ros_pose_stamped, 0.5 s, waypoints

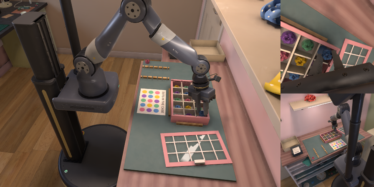R 608 -130 70, 21 -21 -95, 67 -68 30, 28. Base. Camera 391 -794 734, -8 75 -66, 99 10 0
pose: {position: {x: 0.6079, y: -0.1296, z: 0.0700}, orientation: {x: 0.915, y: 0.375, z: 0.057, w: 0.140}}
gripper: {position: 0.0280}
base: {forward: 0.0000, left: 0.0000, turn_left: 0.000}

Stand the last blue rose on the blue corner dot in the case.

pose: {position: {x: 0.6043, y: -0.1262, z: 0.0627}, orientation: {x: 0.915, y: 0.375, z: 0.057, w: 0.140}}
gripper: {position: 0.0263}
base: {forward: 0.0000, left: -0.0002, turn_left: 0.000}
